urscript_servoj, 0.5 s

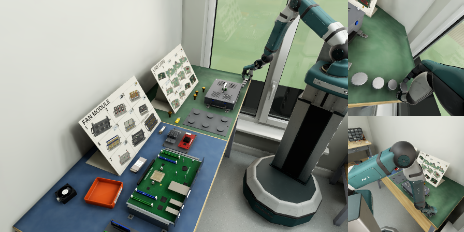R joints 104 55 115 -27 0, -46 -503 8, 0 0 -100, -23 -97 0, 16, tips 15 25 124, 15 69 125, 6 43 69. Torso joints 804. Base. Camera 1393 148 832, -57 -54 -62, -69 72 0
servoj([1.8083, 0.9633, 1.9988, -0.4670, -0.0007])
rq_move(212)
set_thumb([0.015, 0.025, 0.124])
set_index([0.015, 0.069, 0.125])
set_middle([0.006, 0.043, 0.069])
set_torso([0.804])
set_base([0.000, 0.000, 0.0000])

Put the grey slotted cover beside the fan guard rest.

servoj([1.8082, 0.8590, 2.0473, -0.4109, -0.0006])
rq_move(199)
set_thumb([0.015, 0.022, 0.124])
set_index([0.015, 0.072, 0.125])
set_middle([0.006, 0.043, 0.074])
set_base([0.000, 0.000, -0.0001])
